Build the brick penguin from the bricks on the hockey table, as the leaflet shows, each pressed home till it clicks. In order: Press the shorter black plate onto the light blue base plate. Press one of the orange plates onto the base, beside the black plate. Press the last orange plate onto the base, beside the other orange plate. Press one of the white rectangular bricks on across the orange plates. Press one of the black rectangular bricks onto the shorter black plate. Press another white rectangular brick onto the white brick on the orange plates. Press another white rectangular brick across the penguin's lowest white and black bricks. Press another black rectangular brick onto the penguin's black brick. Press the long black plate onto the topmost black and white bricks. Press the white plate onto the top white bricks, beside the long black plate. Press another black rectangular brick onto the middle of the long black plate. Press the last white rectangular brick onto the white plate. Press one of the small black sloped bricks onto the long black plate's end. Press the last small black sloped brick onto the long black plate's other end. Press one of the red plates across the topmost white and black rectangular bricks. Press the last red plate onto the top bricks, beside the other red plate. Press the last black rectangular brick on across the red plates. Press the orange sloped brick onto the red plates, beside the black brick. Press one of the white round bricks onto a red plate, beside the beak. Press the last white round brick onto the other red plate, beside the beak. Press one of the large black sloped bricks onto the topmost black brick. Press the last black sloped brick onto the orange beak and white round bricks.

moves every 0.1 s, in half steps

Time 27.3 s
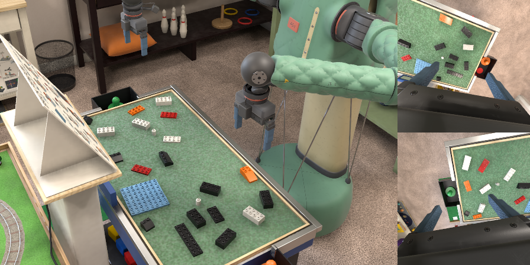C538 R441736671500600500560500420110e450698796 L539725523500600500561500420110e664686533

R500498502 L500496502
B502499500
B508496500
R500498502 B515493500
B520490500
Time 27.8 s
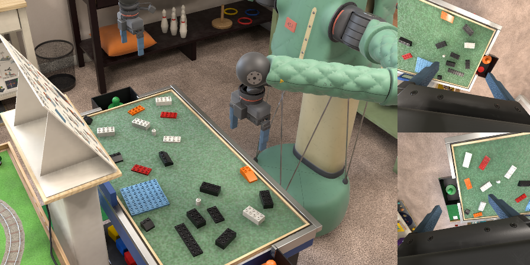C538 R436735670500600500561500420110e446698795 L534724522500600500561500420110e660686532

B525487500
B527487500
L505494505 B527487500
B524488500
B519490500
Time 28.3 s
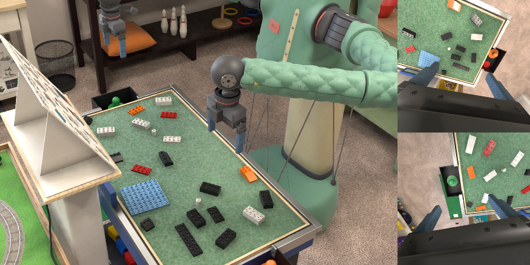C538 R421736667500600500561500420110e431698792 L518725519500600500561500420110e646686529

B512494500
hold
hold
hold
hold
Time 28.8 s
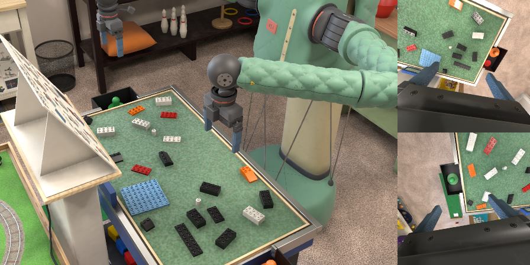C538 R419735667500600500561500420110e428698792 L517724519500600500561500420110e643686529

hold
hold
hold
hold
hold
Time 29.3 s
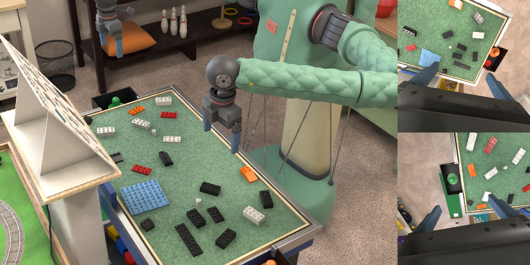C538 R419736666500600500561500420110e428698791 L517725519500600500561500420110e642686529

hold
R497494505 L500504502
R491490508 L500512502500502500461
R486484513 L501522504500504500500
R479478518 L501534506500506500500
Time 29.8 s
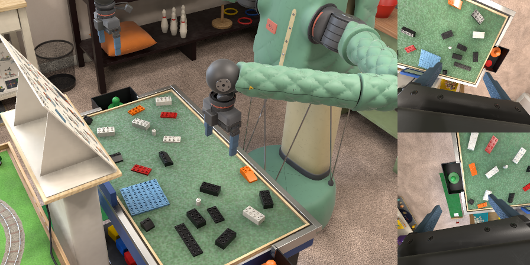C538 R416734668500600500561500420110e428698792 L516729519500600500559500419087e643687528

R468468524 L501552506500506500500
R461460530 L501564504500506500500
R454452535 L499576504500506500500e489522496
R446448540 L499588506500506500500
R446450540 L499592508498506500500
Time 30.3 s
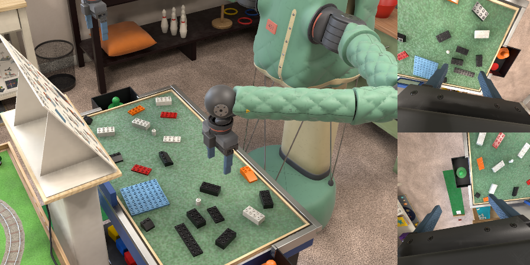C538 R404722677500600500561500420110e430696797 L516750520501600500554500416071e643694527

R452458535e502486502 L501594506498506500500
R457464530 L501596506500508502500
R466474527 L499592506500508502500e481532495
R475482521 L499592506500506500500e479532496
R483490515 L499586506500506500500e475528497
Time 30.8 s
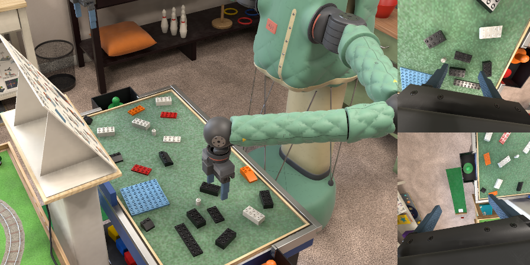C538 R394715684500600500560500420110e431693800 L516777522500600500548500413071e642703526

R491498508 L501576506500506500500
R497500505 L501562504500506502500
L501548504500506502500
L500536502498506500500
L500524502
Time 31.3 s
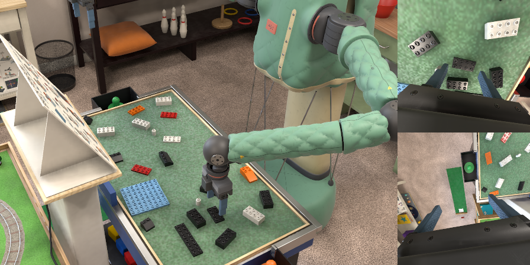C538 R393716684500600500561500420110e431693801 L515792522500600500543500410071e640708526

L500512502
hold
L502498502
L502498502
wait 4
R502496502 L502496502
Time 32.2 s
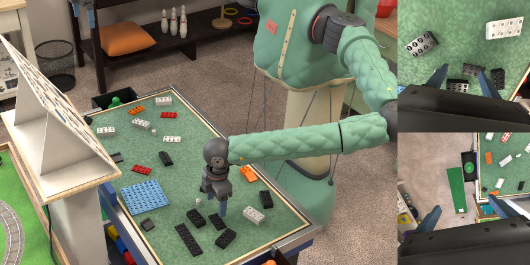C538 R393716684500600500561500420110e431693801 L515793523500600500543500410071e639709526

R504494501 L502494502
hold
hold
hold
L502494498
L503494493502500500493
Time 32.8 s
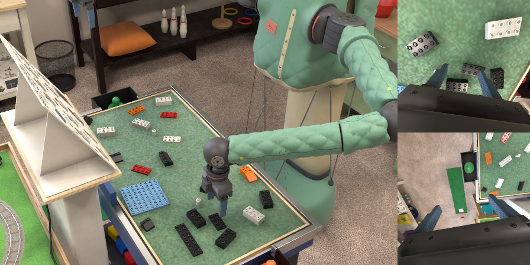C538 R393715684500600500561500420110e431693801 L515792522500600500543500410071e640709526

L504494487
L505494483
L505494481
L505496483e490496500
L505498483498498500500
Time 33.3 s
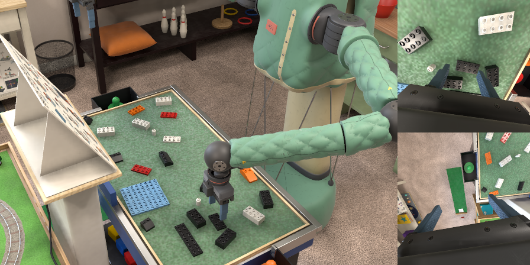C538 R393715684500600500561500420110e431693801 L516792517500600500544500410064e640709526

L503498483
L502500489
L504502497
hold
hold
hold
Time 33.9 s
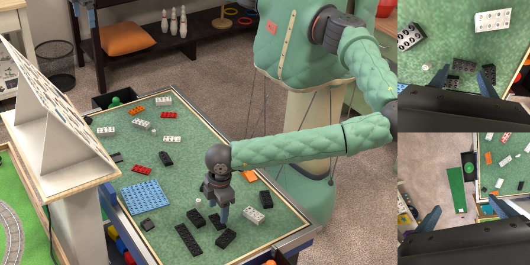C538 R393715684500600500561500420110e431694800 L517793515500600500544500410064e640709526

L502508500
L502520498
L502524500
L500520500
L500516502
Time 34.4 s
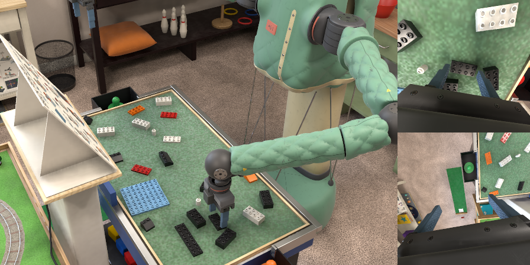C538 R393715684500600500561500420110e431694800 L517797515500600500544500410064e639711526

L500510502
L502504502
L502502500
hold
hold
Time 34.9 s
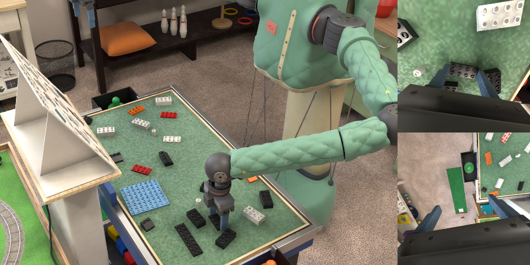C538 R393715684500600500561500420110e431694801 L517800515500600500544500410064e639712526

L500496502500500502460
L500496502500500502460
L502496502500500500460
L502496502500500500460
L502498502500500500490
L502498502500500500490
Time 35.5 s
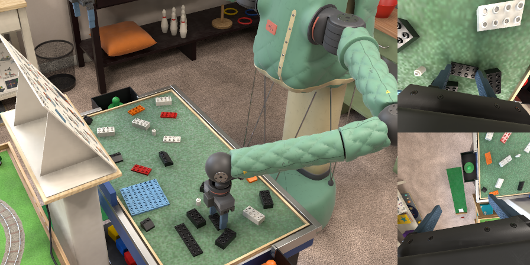C538 R393715684500600500561500420110e431694800 L517800515500600500544500410057e640712526

L500496500500500500490
L500496500
hold
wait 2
L500490502
L498480502500502500500
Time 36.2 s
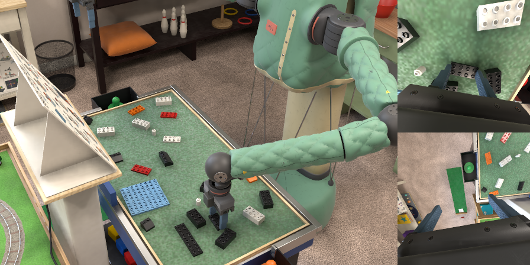C538 R393715684500600500561500420110e431694800 L517800515500600500544500410057e639712526

L493466505500512500500
L485458507500522500500e473488499
L476458511500528500500e463486499
L468464514500534500500e451486499
L458480516500536500500e445496500
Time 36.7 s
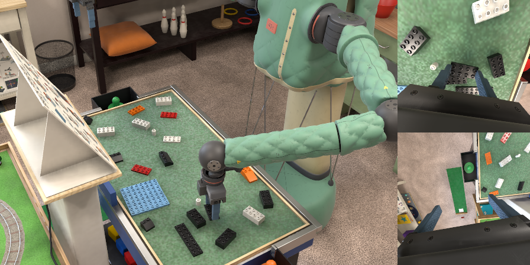C538 R393715684500600500560500420110e431693801 L512791516500600500527500404057e635708526

Re496504489 L448490518500534500500
L443498523500534500500
L439500523498536500500
L439506523498536500500
R502496502 L439500522500534500500
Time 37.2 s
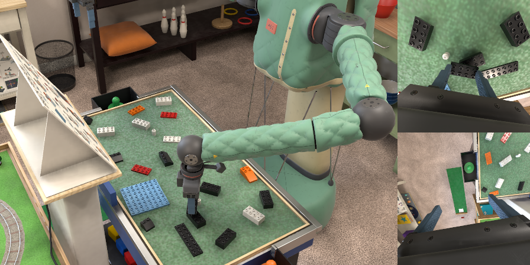C538 R393716684500600500560500420110e431693801 L497790522500600500494500400057e619707526

L437498524500536502500
L439500523500536502500
L437502524500536500500
L439502522498534500500
L437500522498536502500
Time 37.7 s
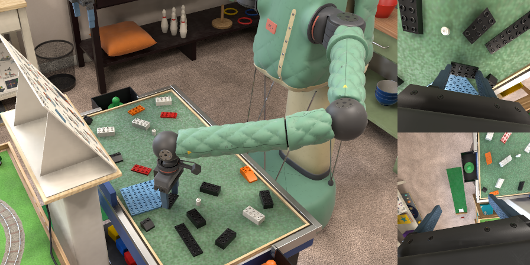C538 R393715684500600500561500420110e431693801 L478791528500600500458500409057e602709529

L439500522500536502500e424510520
L441500521500534500500e421508523
L441500521498534500500e421512525
L443502523500536500500e425518526
L447502520500536502500e429518525
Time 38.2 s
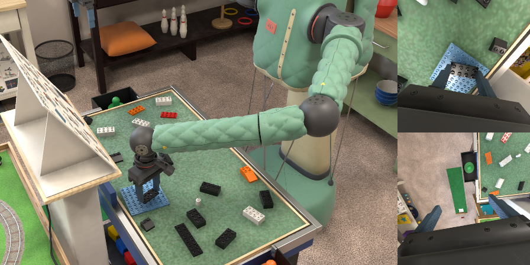C538 R393715685500600500561500420110e431693801 L460792534500600500430501429057e585711534

L458504516500534502500
L466504512500534500500
L475504509498532500500
L481506508498530502500
L491506504500520502500
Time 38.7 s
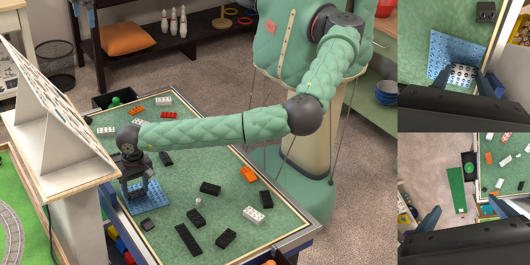C538 R393716685500600500561500420110e431693801 L451794537500600500411500454057e576713538

L498506500500510500500
L502506500
L502506502
hold
hold
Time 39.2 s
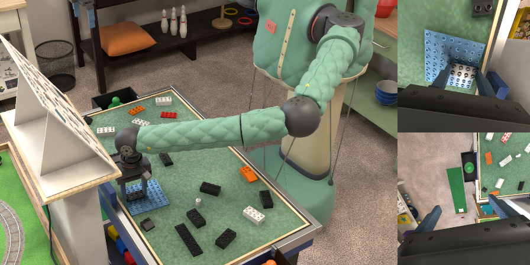C538 R393715685500600500561500420110e431693801 L450797538500600500409500458057e575714538

hold
hold
L504496499
L504496497
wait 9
L504500497
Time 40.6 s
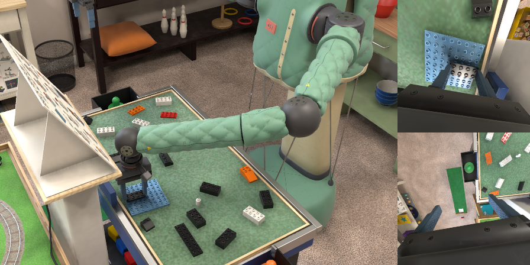C538 R393715685500600500561500420110e431693801 L450796537500600500409500458057e575714538

L504502497
L504504497
L502502500
L502506500e481510510
L502512500e479514510
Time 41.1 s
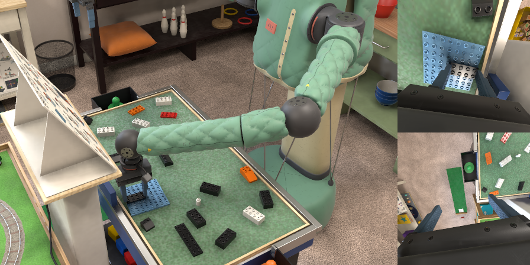C538 R393715685500600500561500420110e431693801 L450798537500600500409500458057e575715538

L504518499e479516510
L504524499
L504524499
hold
L504520499
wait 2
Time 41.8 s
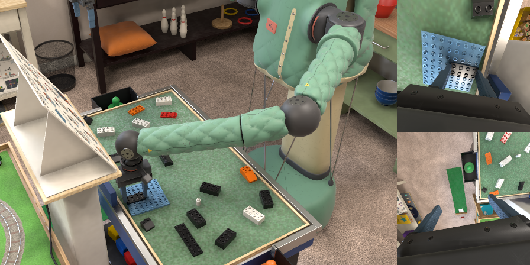C538 R393715685500600500561500420110e431693800 L450799537500600500409500458057e575715538

L504508499
L504498499500500500510
L504496501500500500509
hold
hold
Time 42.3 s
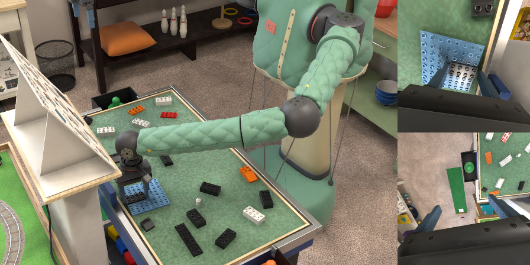C538 R392716684500600500560500420110e431693801 L450799537500600500409500458066e575715538

L504494501
L503488506
L501484514500498500500
L499480527500496500500
L497478541500494500500
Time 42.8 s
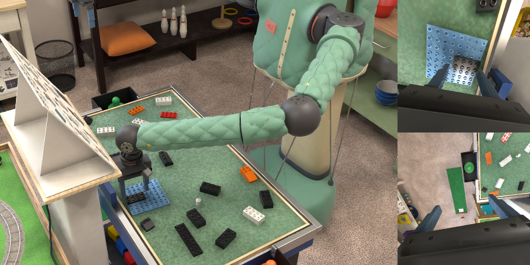C538 R393715685500600500561500420110e431693801 L450795541500600500410500456066e575713538

L496478558500492500500
Re495504487 L497482572502492500505e472496513
L496488586502494500500e466494516
L493490595500494500500
L491492603500494500500
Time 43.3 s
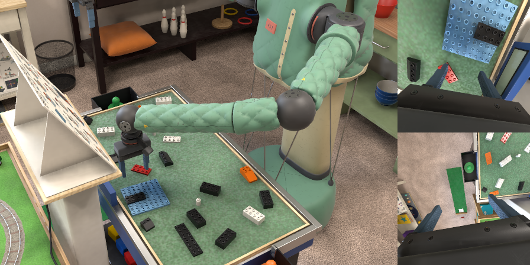C538 R393715685500600500561500420110e431693801 L448792564500600500413500450071e571710540

L491494605500494500500
L492494601500492500500e456506524
Re495500487 L493492605502492500500e450500528
L492492601502494500500e451504530
L493494605500494500500e449508532
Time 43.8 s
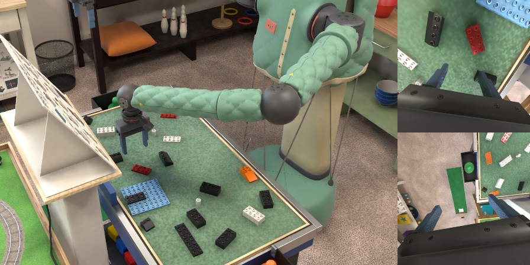C538 R393715685500600500561500420110e431692801 L445791592500600500417500445071e561709545

L493492603500494500500e447508534
L491494605500494500500e442508539
L491492603500492500500e443504541
L493492605502492500500e443506543
L493492605502494500500e443508545
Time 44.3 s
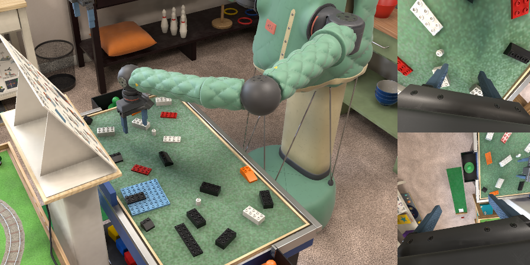C538 R393716685500600500561500420110e431692801 L442790621500600500421500439071e549708554

L493492603500494500500e444508547
L491490605500494502500e440510552
L492494601500494502500e443510553
L494500597500494500500
L494504591500492500500
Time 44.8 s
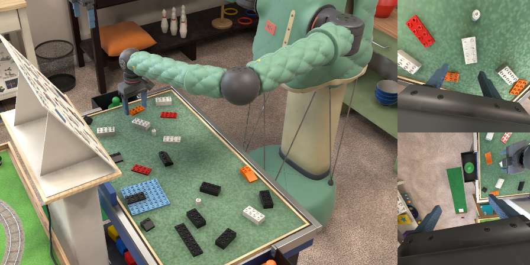C538 R393716685500600500561500420110e431693800 L439789646500600499424500435071e535708567

L495504574502492500500
L498510564502494500500
L499514547500494502500e468516536
L498518535500494502500
L499510518
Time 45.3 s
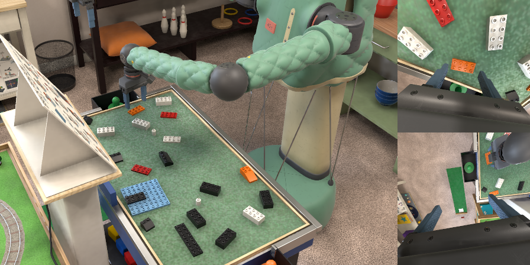C538 R393715685500600500561500420110e431692800 L438794662500600500429500430071e527710576

hold
L502496500
hold
L502498500
L502506500500498500500
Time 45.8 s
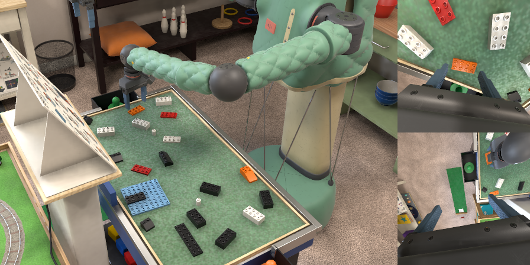C538 R393715685500600500561500420110e431692800 L438794663500600500429500430071e526711576

L502514498
L502516498
L502516500
L502514500
L502510500
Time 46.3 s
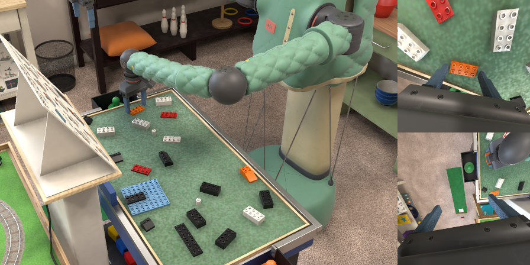C538 R393716685500600500561500420110e431692800 L437799662500600500429500429071e526714576

L504504499
L504500499
L502498500
L502498500500500500460
L502496500500500500460
L502496500500500500460
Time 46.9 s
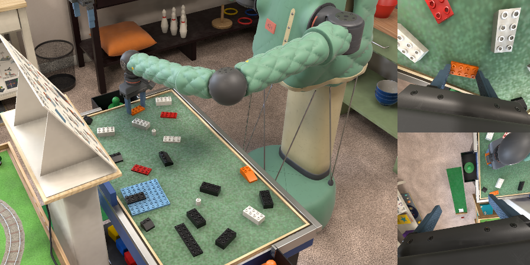C538 R393715685500600500561500420110e431692800 L437800662500600500429500429057e526715577

L502496500500500500490
L504498499500500500490
L504498499500500500490
L502496500
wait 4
L505490493500502502500
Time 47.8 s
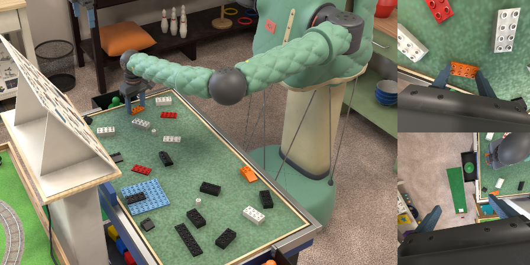C538 R393716685500600500561500420110e431692800 L438800662500600500429500429057e526715577

L506480487
L507464472500504500500
Re496506491 L511452459500506500500e515478483
L512448443500506500500
L514452432500508500500
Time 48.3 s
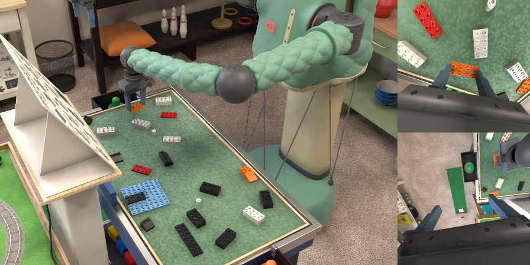C538 R393716685500600500561500420110e431692800 L439791653500600500426500432057e532709570

L517470417500508500500
L519486405500508500500e543498457
L520496399500508498500
L520500399500506500500
L520506399500506500500
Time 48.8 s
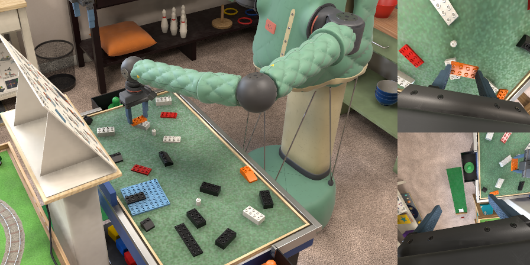C538 R393716685500600500561500420110e431692801 L444788625500600500421500438057e546707556

L521506396498508500500e542512466
Re494508487 L520504401498508500500e545506469
L520504401500506500500e540508472
L521506396500506500500e542516472
L519502397500508500500e540514474
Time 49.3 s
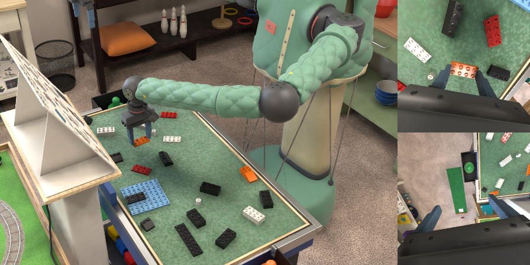C538 R393715685500600500561500420110e431693801 L449790597500600500417500444057e561708546

L521504396500508500500e538514477
L522508398500506500500e537516479
L521506403498506500500e530512484
L520504399498508500500e532514484
Re495502485 L519506405500508500500e526518487
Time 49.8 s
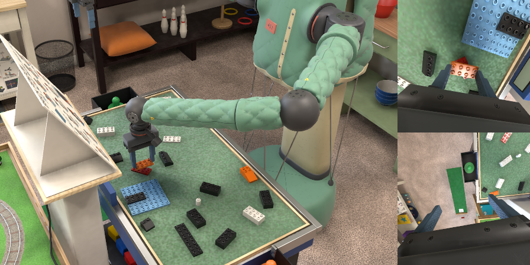C538 R393716685500600500560500420110e431693801 L454792572500600500414500450057e574710539

L516500412500506500500e521512490
Re495510487 L518508423498506500500e513516492
L513506437498508500500e508516497
L510508453500508500500e500518500
L508506466500506500500e496510501
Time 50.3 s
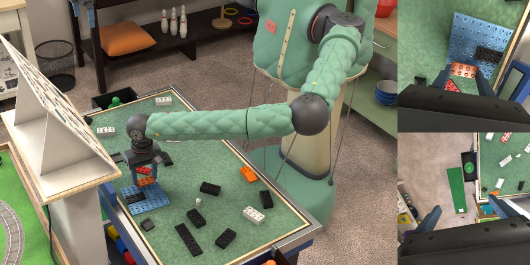C538 R393715685500600500561500420110e431692801 L457794553500600500410500456057e580711536

L507508480
L504506491
L504504497
L502504500500502502500
hold
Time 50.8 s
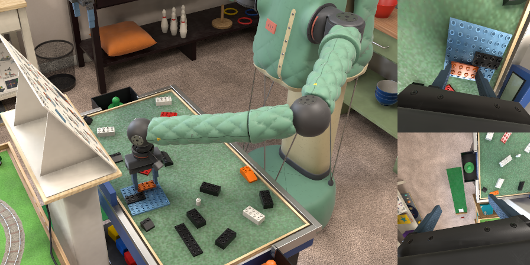C538 R393716685500600500561500420110e431693801 L458797550500600500409500458057e581712535

L502498500500500500500
hold
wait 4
L504498501
L506500501
L506502499
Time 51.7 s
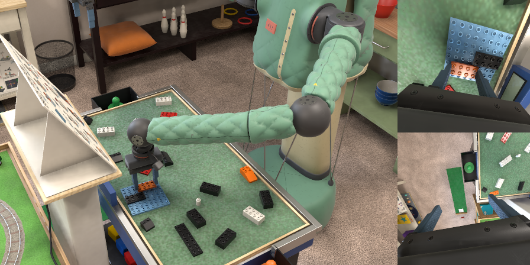C538 R393715685500600500561500420110e431693801 L458797550500600500409500458057e581712535

L504502499
L502506500
L502512500
L502520500
L502526500
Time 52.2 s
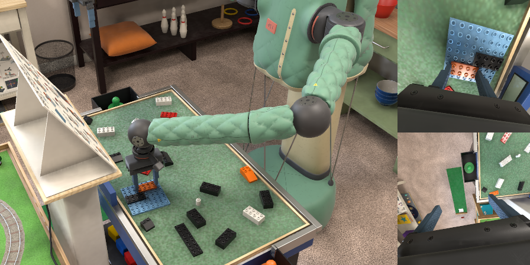C538 R393715685500600500561500420110e431693801 L458798550500600500409500458057e581713535

L502526500
hold
hold
hold
L504508499
L504498501500500500510
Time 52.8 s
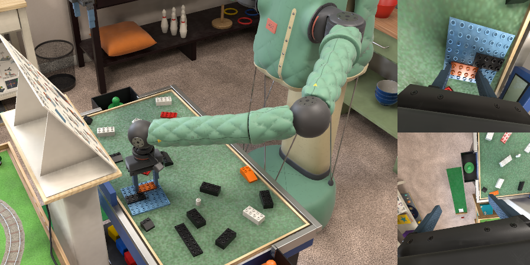C538 R393716685500600500561500420110e431693800 L458798550500600500409500458057e581714536

L504496501500500500509
hold
hold
L502492502
L499488504500504500500
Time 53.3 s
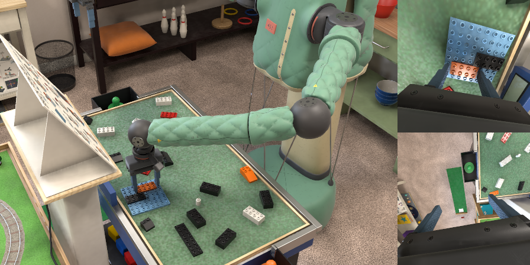C538 R393715685500600500560500420110e431693801 L458798550500600500409500458066e581713535

L492482510500508500500
L482474522500518500500e466494514
L474468533500528500505e457494518
L462468546500532500500e446498524
L453474555500532500500e434504530
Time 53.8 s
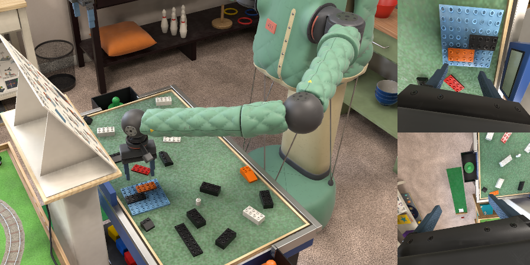C538 R393715685500600500560500420110e431692801 L452792557500600500403500476071e575710538

Re495502485 L443486567500532500500e422506539
L435494575500532502500e415514546
L427496581500534502500e410518553
L429496580500532500500e409514560
L430498584500532500500e408514564
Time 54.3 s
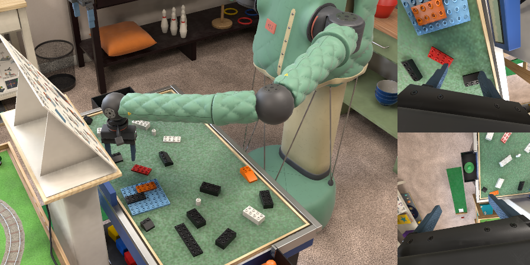C538 R393716685500600500561500420110e432692801 L435790575500600500400500504071e555711549

L430496582500532502500e411516567
L429496580500532502500e412520573
L428496583500534500500e409524582
L428498585500534500500e412522587
L432500582500532502500e415526589
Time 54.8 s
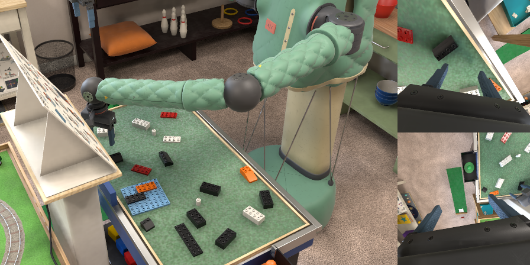C538 R393716685500600500561500420110e432692801 L413790600501600500407501537071e534713567

L437500575500532502500e423524590
Re493510485 L442502570500532502500
L450502560498532502500
L458508548498532502500
L466506537500532502500
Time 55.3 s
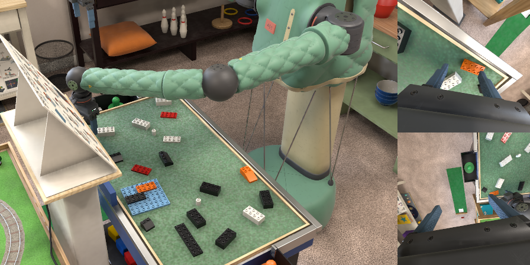C538 R393716685500600500561500420110e431693800 L398792617500600500421500561071e519717586

L480512526500530500500
L493506516500518500500
L499498506e485510529
hold
hold
